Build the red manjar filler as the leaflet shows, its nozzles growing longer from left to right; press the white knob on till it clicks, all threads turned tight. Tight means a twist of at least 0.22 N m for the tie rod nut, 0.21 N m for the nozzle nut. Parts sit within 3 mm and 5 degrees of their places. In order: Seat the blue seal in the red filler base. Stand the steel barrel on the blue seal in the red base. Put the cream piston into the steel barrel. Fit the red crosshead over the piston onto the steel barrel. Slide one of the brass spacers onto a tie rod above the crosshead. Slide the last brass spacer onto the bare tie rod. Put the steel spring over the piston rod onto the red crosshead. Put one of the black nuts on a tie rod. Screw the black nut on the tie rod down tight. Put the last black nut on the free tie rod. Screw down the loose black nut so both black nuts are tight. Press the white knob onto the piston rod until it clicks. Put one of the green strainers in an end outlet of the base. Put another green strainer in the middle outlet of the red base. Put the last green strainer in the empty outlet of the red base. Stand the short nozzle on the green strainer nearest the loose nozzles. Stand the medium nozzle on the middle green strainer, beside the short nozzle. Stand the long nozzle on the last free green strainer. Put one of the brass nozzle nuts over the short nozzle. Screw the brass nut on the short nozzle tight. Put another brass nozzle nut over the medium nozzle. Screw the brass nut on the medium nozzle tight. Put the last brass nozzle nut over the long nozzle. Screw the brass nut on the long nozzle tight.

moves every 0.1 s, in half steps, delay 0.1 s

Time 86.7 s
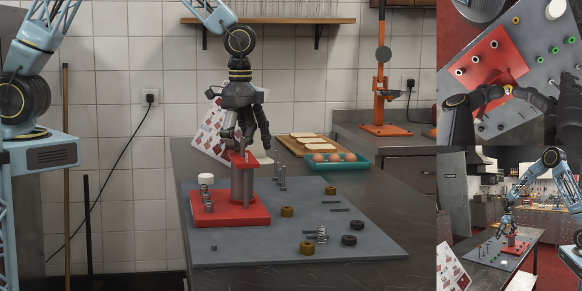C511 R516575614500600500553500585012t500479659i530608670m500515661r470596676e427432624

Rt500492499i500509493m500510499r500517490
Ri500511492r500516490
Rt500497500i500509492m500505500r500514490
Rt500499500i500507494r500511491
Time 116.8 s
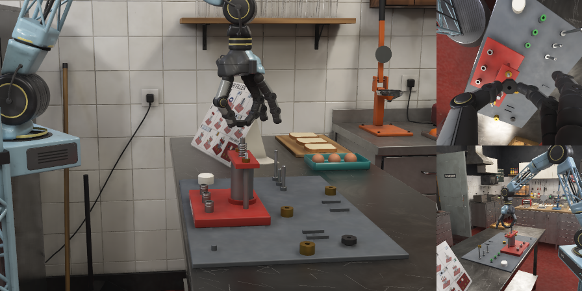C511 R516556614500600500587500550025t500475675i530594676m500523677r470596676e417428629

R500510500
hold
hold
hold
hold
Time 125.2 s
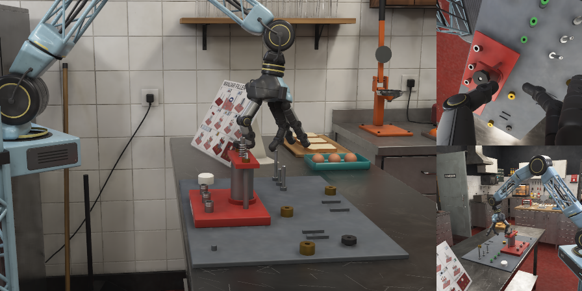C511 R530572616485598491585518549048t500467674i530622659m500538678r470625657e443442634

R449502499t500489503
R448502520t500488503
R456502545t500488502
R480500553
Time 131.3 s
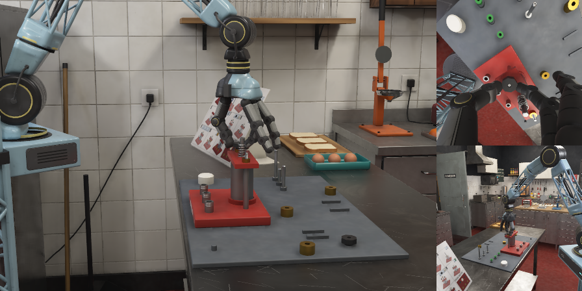C511 R515570612500600500585500447025t500474676i530596676m500522677r470601674e425431636

hold
Rt500519493i500499501m500473489r500506497
Rt500509497m500487496r500503498
R503498508t500499500i500501500m500499500r500499500
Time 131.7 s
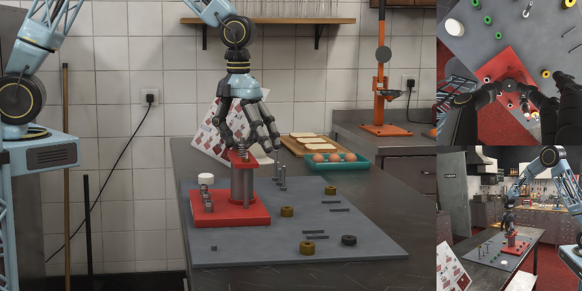C511 R515570613500600500584500446025t500474676i530595676m500523677r470604673e425432637

Ri500500499m500501500r500496502
R501500504t500499500r500495503
Rt500499500r500497502
Rt500498500i500506497m500501500r500502499
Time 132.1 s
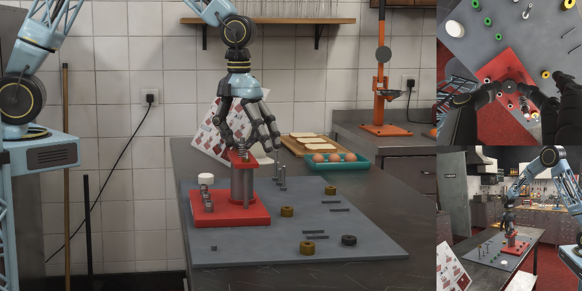C511 R516569613500600500584500445029t500472676i530595676m500525678r470600675e425431637

Rt500494500i500510496m500506500r500508495
R500500500t500492500i500517491m500508500r500515491
Rt500495500i500516491r500517488
Ri500516489m500503500r500516488
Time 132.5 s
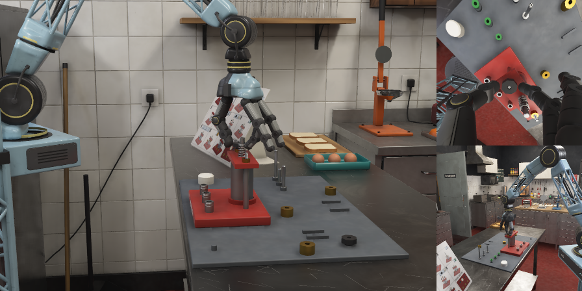C511 R516570613500600500584500446041t500467676i530607670m500531678r470609669e425432637

Ri500513490r500511491
Ri500509493r500507494
Ri500506495
hold
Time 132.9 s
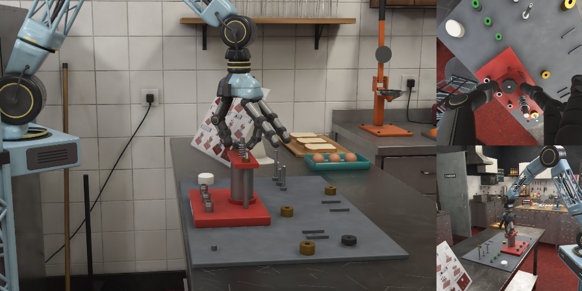C511 R516570613500600500584500446044t500466676i530623658m500533678r470623659e425432637

R500490500r500501499
R500478500i500502498r500501499
R501454497
R504430494
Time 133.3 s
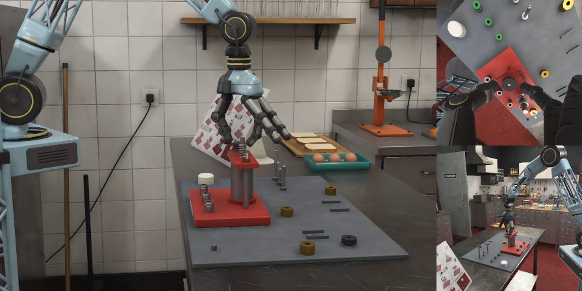C511 R516566613500600500584500446044t500466676i530622659m500533678r470624657e424431637

R519424475500496500500
R538438451501492502500
R554474430501490502500
R561510420500488500500
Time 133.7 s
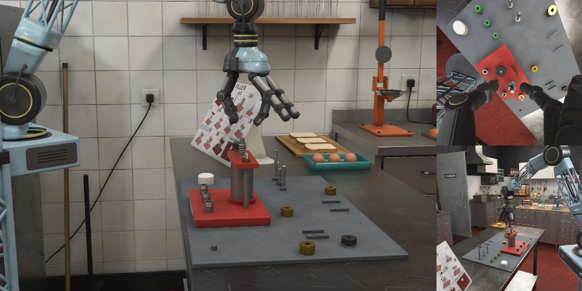C511 R521552606500600500586500449044t500466676i530623659m500533678r470625657e421429635

R560530418500486500500
R562536417500486500500
R563538419500488500500
R561540420499488498500
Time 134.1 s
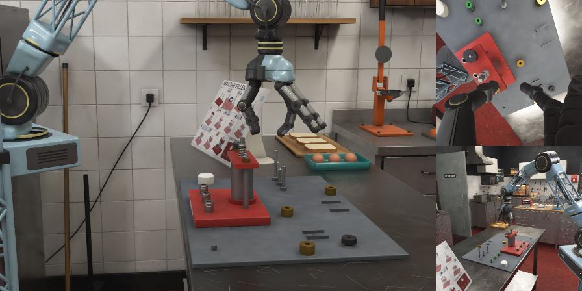C511 R534558589499600501591501458044t500466676i530623659m500533678r470625657e436437629

R561538420497488499500
R559538418499486498500
R561538420499486498500
R561538420499488498500
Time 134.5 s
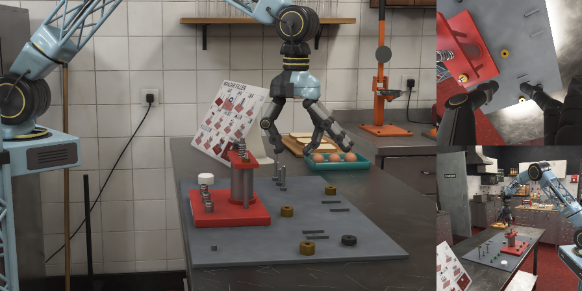C511 R547566572499600501594501467044t500466676i530623659m500533678r470625657e451449619

R561538420499488498500
R561538420499488498500
R559538420499488496500
R560540422499488496500
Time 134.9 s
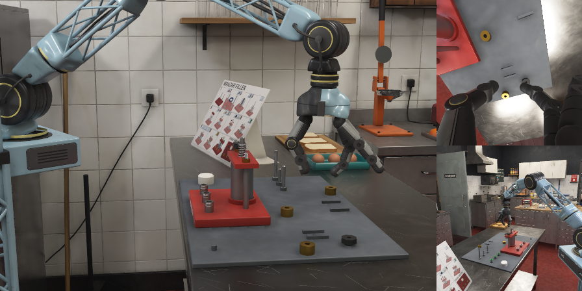C511 R560574554499600500597501476044t500466676i530623659m500533678r470625657e463464608

R552550431499488498500
R546564442499490498500
R531576462499494498500
R516580480
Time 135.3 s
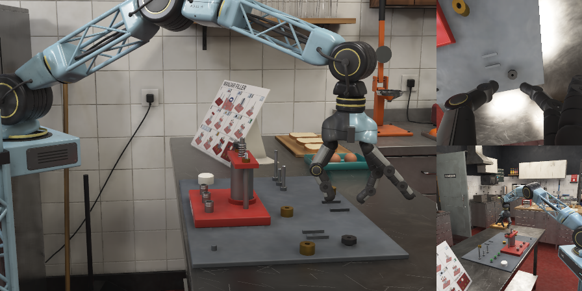C511 R571586541499600501599501483044t500466676i530623659m500533678r470625657e473483596

R504566492
R502544499
R501522502499498498500
hold
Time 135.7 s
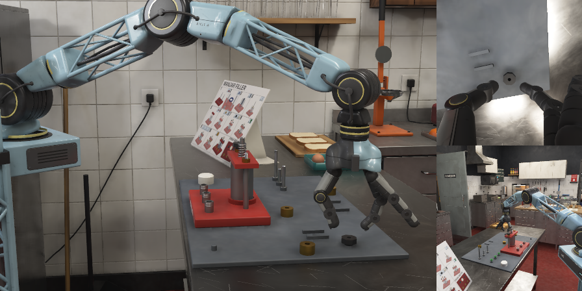C511 R572599539500600500599500484044t500466676i530623659m500533678r470625657e477492592

hold
hold
hold
R499508503
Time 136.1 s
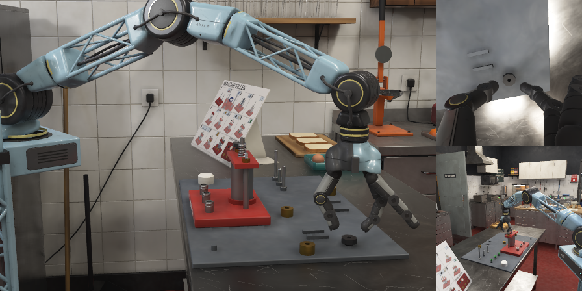C511 R572599539500600500599500485044t500466676i530623659m500533678r470625657e477492592

R499516503
R501528502
R503532501
R501526502
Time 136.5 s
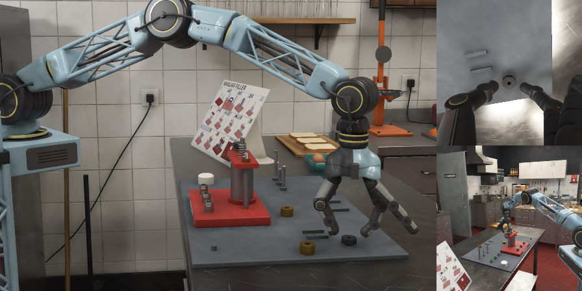C511 R572603539500600500599500485044t500466676i530623659m500533678r470625657e477494592

R498516501
hold
hold
hold
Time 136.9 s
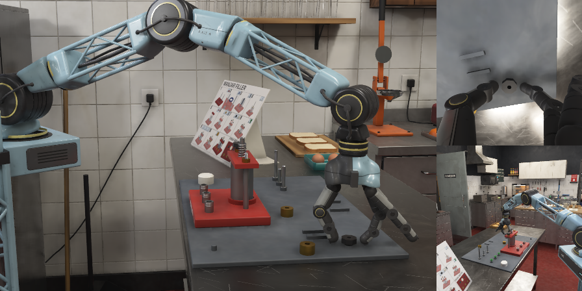C511 R572607539500600500599500485044t500466676i530623659m500533678r470625657e478495592

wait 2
Rt500504500i500502498m500497500
Rt500505500m500495500
Rt500505500m500495500
Rt500505500m500495500
Rt500505500m500495500
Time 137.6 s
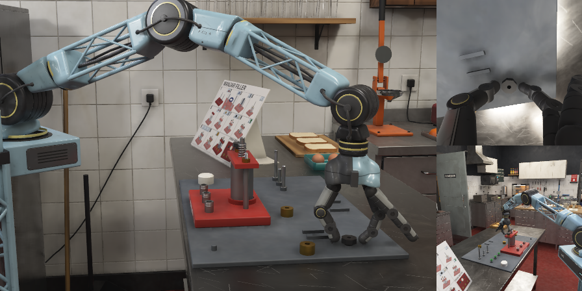C511 R572606539500600500599500485036t500469676i530622660m500529678r470625657e478495592

Rt500505500m500495500
Rt500505500m500495500
Rt500503499m500495498r500499501
Rt500510496i500499500m500484494r500494505
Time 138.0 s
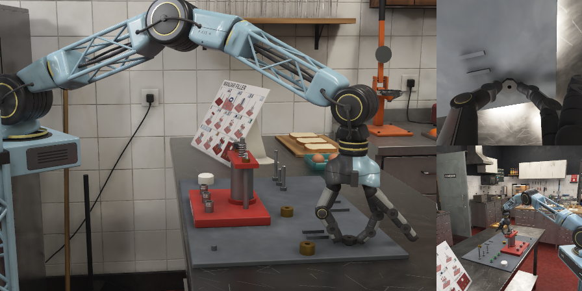C511 R572606539500600500599500485028t500474676i530622660m500525679r470625657e478495592

Rt500516494i500496504m500474489r500493506
R500494500t500518493i500493506m500472488r500493506
R500484500t500518493i500493505m500471488r500492506
R495466504i500493505r500492506
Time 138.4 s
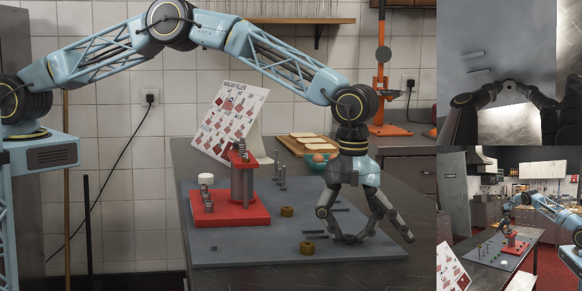C511 R572606539500600500599500485025t500475675i530616664m500523677r470618663e478495592

R487450511500496500500i500493505r500492506
R471438525500492500500i500493505r500492505
R450436540500486500500i500494504r500492505
R439438551498482501500i500498501r500493504
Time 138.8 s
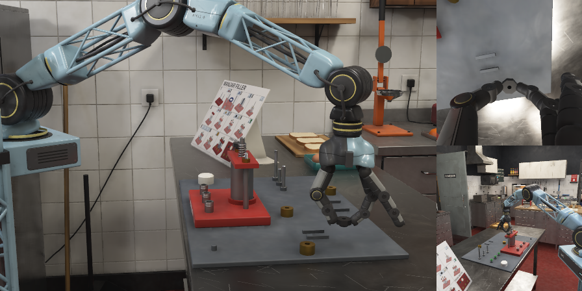C511 R568595543500600500599500489025t500475675i530608670m500523677r470608670e475486595

R434438554499482503500i500501499r500493504
R436440554501482502500i500500499r500494503
R435440552501482502500i500497502r500495502
R433440551501482502500i500495503r500496502
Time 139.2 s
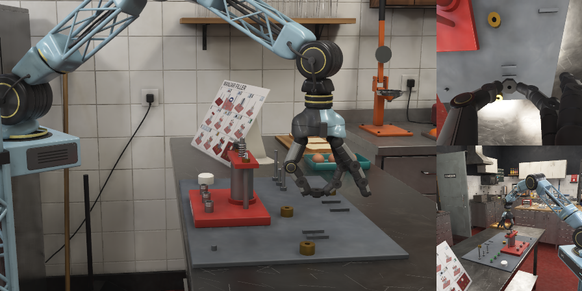C511 R555582554501600500600499502025t500475675i530606671m500523677r470600674e463466603

R434438554501482502500i500494503r500496502
R436440554501480502500i500498501r500496502
R435440552501480502500i500498501r500497501
R435440552501482502500i500497501
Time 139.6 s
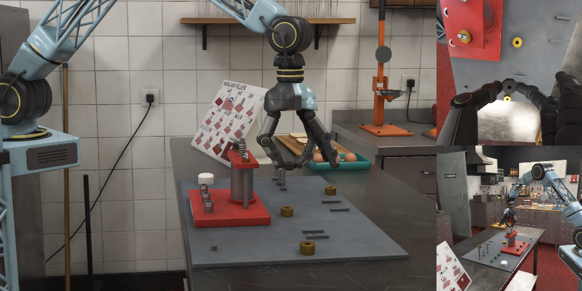C511 R541570566501600499599499517025t500475675i530601674m500523677r470595676e449449610

R436438554501482502500i500498501
R436438554501482502500
R435440552501482502500i500497501
R444458545501484504500i500498501
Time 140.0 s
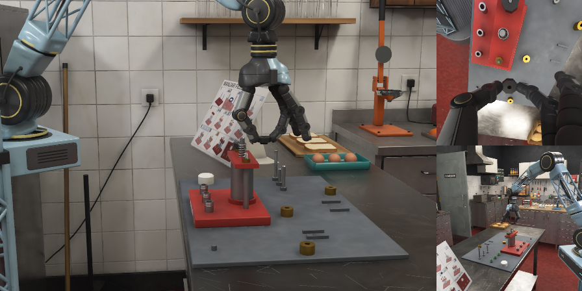C511 R527557577501600499595499530025t500475675i530599675m500523677r470594676e433436616

R457492536501488504500
R476520521501492502500i500498501
R490528508
R496520501
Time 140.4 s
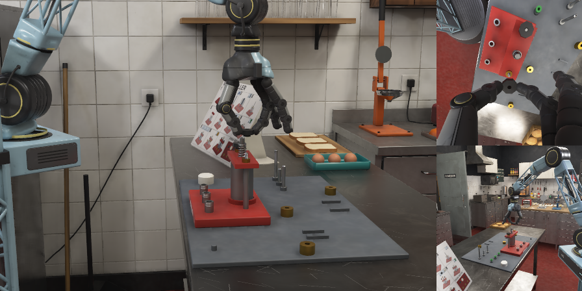C511 R519556584501600500593500538025t500475675i530596676m500523677r470594676e423431619

hold
hold
hold
hold
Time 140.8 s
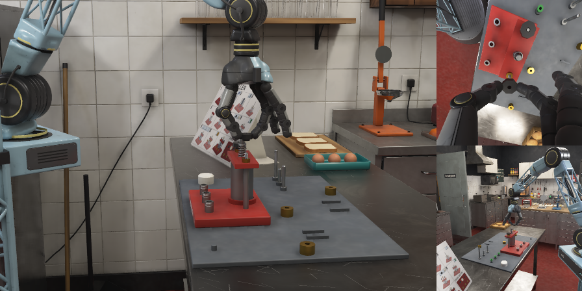C511 R519558584500600500593500538025t500475675i530595677m500523677r470594676e424431619

hold
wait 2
R500512500
R503524501
R503534501
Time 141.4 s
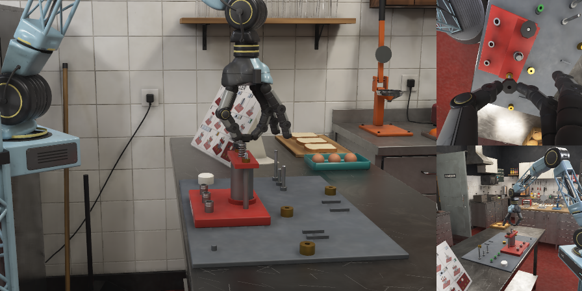C511 R519560584500600500593500537025t500475675i530595677m500523677r470594676e425432619

R503534501
R500528500
R500520500
R498516501
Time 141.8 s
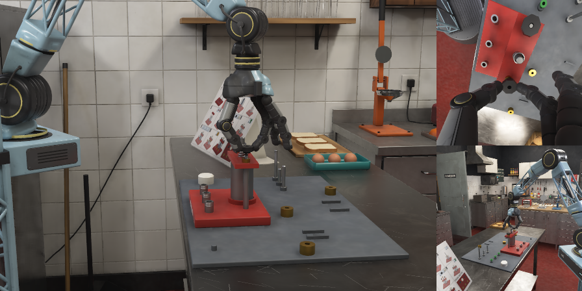C511 R519566584500600500593500538025t500475675i530595677m500523677r470594676e428433618

R500514500
hold
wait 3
Rt500509497m500486495
Rt500499500m500499500
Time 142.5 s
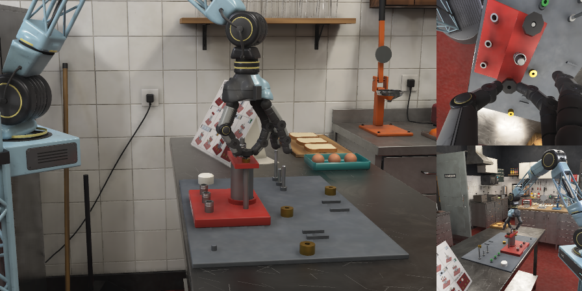C511 R519568584500600500593500538027t500473675i530595677m500524677r470594676e429434618

Rm500501500
hold
Rt500500499m500501500
Rt500499500
Rt500495500i500502499m500505500r500502499
Rt500490500i500515491m500510500r500515492
Rt500486500i500521488m500512500r500520489
Rt500490500i500520487r500522486
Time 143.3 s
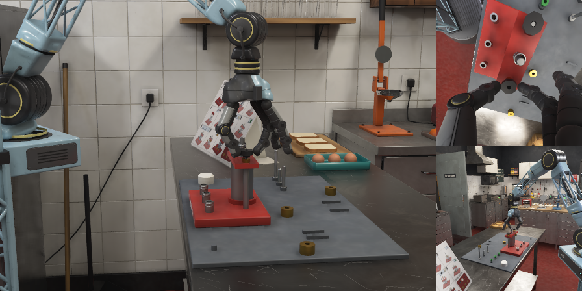C511 R519568584500600500593500538037t500469675i530598675m500529678r470598675e429434618

Rt500495500i500516489r500516489
Ri500507494r500511491
Ri500504496r500507494
Ri500505496
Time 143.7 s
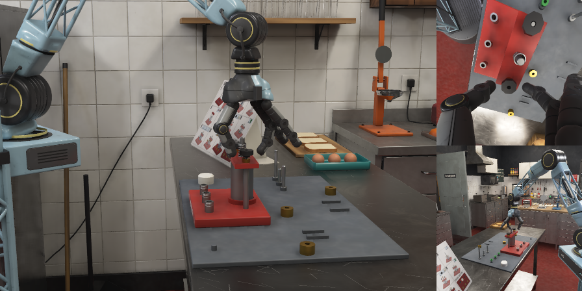C511 R519568584500600500593500538054t500460675i530618663m500538678r470621660e429434618

R510502492499500504500
R530506477497500510500i500505496
R552510474494500513500i500505496
R563510487493500515500i500504496
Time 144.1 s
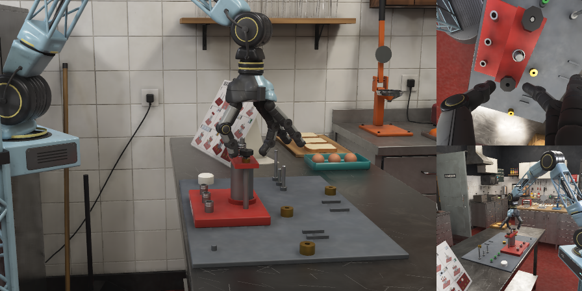C511 R522569582497600499593503537055t500460675i530621661m500538678r470624657e433437617

R561506511494500515500
R550506534494500515500i500503497
R522506528495500510500i500505496
R484502503i500503497
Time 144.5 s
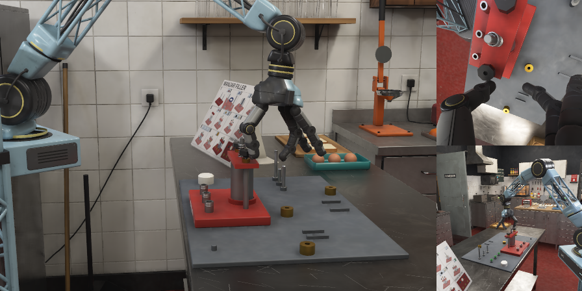C511 R534570582486599495592515537055t500460675i530621660m500538678r470624657e447446619

R455500486t500500501i500503497
R444500492t500496501
R449500518t500494502
R459500540t500493501
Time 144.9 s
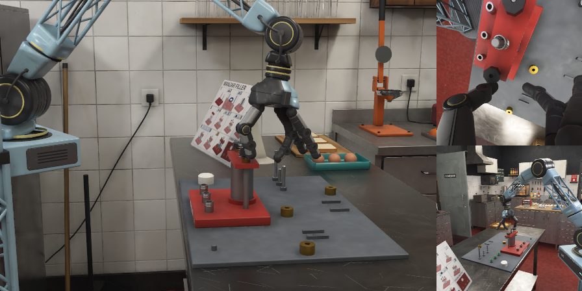C511 R528571581484599493591517538051t500464675i530624657m500538678r470624657e445444620

R480500551
R501500551t500501500
R521500543t500503500
R536500530t500505500
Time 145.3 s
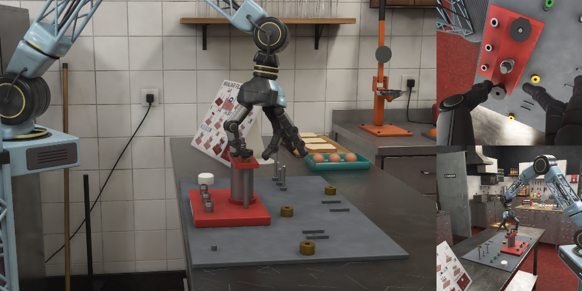C511 R523571590484599494591517537061t500454676i530625657m500538678r470624657e441441623

R546500510500500500500t500507499
R548500486t500509499
R540500463t500510499
R523500443
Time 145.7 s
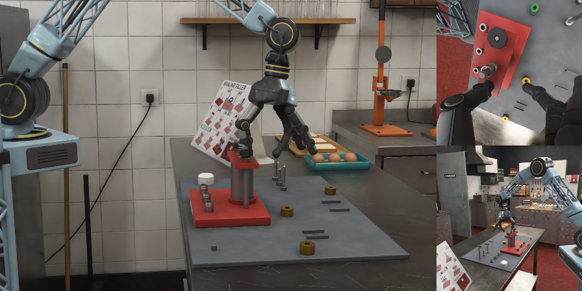C511 R531571595483598494592518536056t500458676i530625657m500538678r470624657e446445625

R500502445t500501500
R478502455t500497500
R462500469t500495500
R451500487t500492501
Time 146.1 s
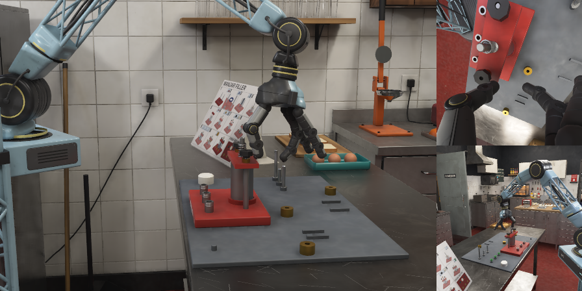C511 R533571584484598494591518537047t500468675i530625657m500538678r470624657e448447620

R450500513t500489502
R454502537t500488502
R472500554t500492501
R496500554
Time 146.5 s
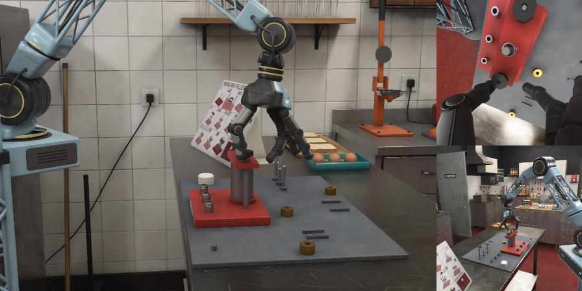C511 R524571584484598494591517538057t500457676i530625657m500538678r470624657e442442621

R517500543t500501500
R535500533t500503500
R545500514t500506500
R548500492t500508499
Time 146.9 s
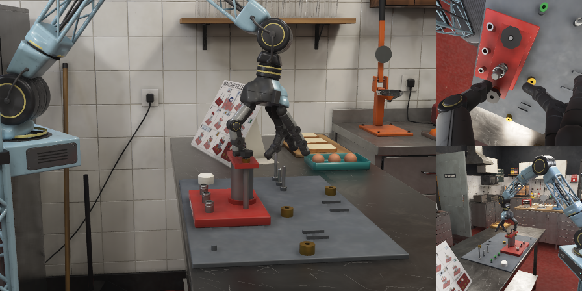C511 R526571593484598493591518537063t500452677i530625657m500538678r470624657e443442625

R541500465t500510499
R525500445t500507499
R503502442
R481502451
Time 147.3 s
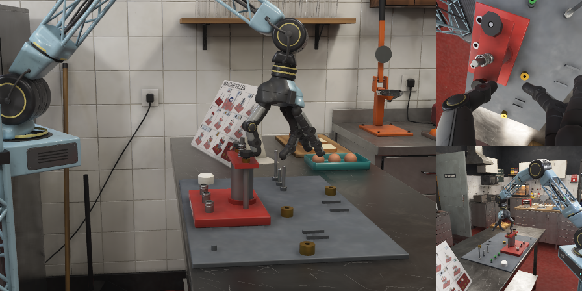C511 R535571589483598494592518536050t500464675i530625657m500538678r470624657e449447623

R463500466t500495501
R452500485t500492501
R448502509t500489502
R452502532t500488502
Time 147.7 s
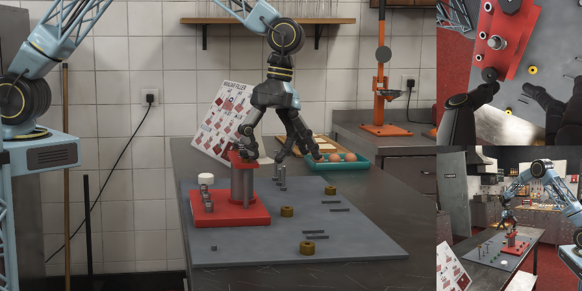C511 R530571581484598493591517537046t500468674i530625657m500538678r470624657e446445620

R469500551t500491501
R493498553
R514500546
R531500536t500503500
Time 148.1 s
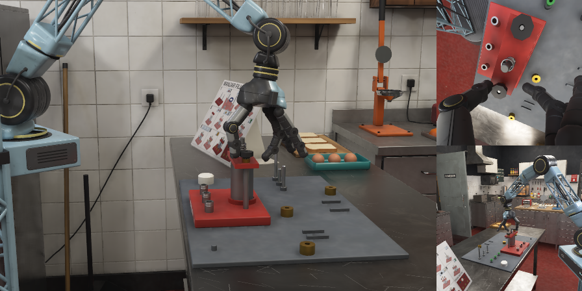C511 R523571589484598493591517537061t500453676i530625657m500538678r470624657e441441623

R542500517t500505500
R549500494t500508500
R543500470t500510500
R529500448t500508499
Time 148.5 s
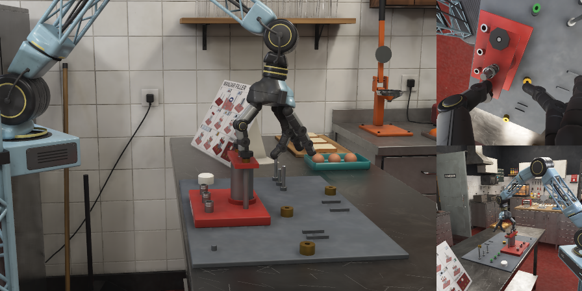C511 R531571595483598494592518536060t500454676i530625657m500538678r470624657e446445625

R507502440
R484502448
R466502463t500496501
R453502480t500493501
